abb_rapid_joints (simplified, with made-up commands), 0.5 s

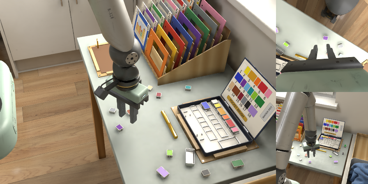R joints 9 37 6 127 -14 16 -25, 433 -21 53, 1 0 -100, -56 83 0, 30. Torso joints 541. Base. Camera 265 -644 726, 23 71 -67, 95 -30 0
MoveAbsJ [8.6,37.1,6.3,127.4,-14.0,15.7,-24.5], v10, fine, tool0;
g_MoveTo 30.4;
Set_torso [541.4];
Set_base [0.0,0.0,0.0];

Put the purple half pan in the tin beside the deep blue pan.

MoveAbsJ [6.1,38.0,3.0,131.5,-9.4,10.5,-16.8], v80, fine, tool0;
Set_base [-0.2,0.0,0.0];
